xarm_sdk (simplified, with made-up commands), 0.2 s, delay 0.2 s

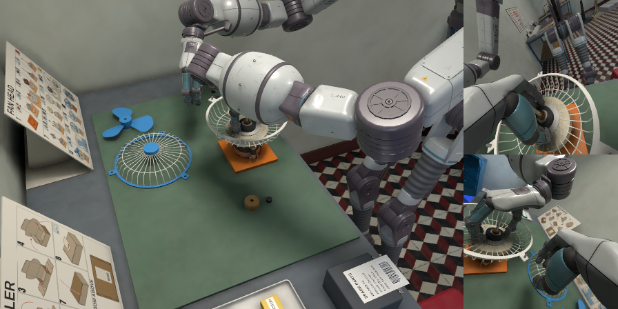R 657 -271 158, 10 18 -98, 55 81 20, 28, tips 21 34 153, 33 82 154, 9 83 154. L 554 -127 133, 0 0 -100, 93 38 0, 59, tips 22 -18 153, 34 -97 155, 9 -98 155. Base. Camera 943 701 844, -28 -68 -68, -92 40 -2
right.set_servo_cartesian([657.5, -270.8, 158.1, 168.3, -0.9, 146.1])
right.set_gripper_position(198)
right.move_thumb(21.4, 34.2, 152.6)
right.move_index(33.4, 82.0, 154.2)
right.move_middle(9.0, 82.6, 154.3)
left.set_servo_cartesian([554.2, -127.0, 133.1, -179.9, -0.1, 112.3])
left.set_gripper_position(419)
left.move_thumb(21.8, -18.3, 153.4)
left.move_index(34.0, -96.9, 154.6)
left.move_middle(8.8, -97.7, 155.0)
base.move(0.0, 0.0, 0.0)

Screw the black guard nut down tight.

right.set_servo_cartesian([657.4, -270.2, 158.9, 168.4, -0.8, 146.1])
right.set_gripper_position(202)
right.move_thumb(21.6, 34.7, 152.7)
right.move_index(33.5, 81.9, 154.2)
right.move_middle(8.7, 82.9, 154.1)
left.set_servo_cartesian([555.0, -125.3, 133.5, -179.6, 0.0, 157.9])
left.set_gripper_position(418)
left.move_thumb(21.8, -18.4, 153.5)
left.move_index(34.0, -97.0, 154.6)
left.move_middle(8.8, -98.1, 154.9)
base.move(0.0, 0.1, 0.0)
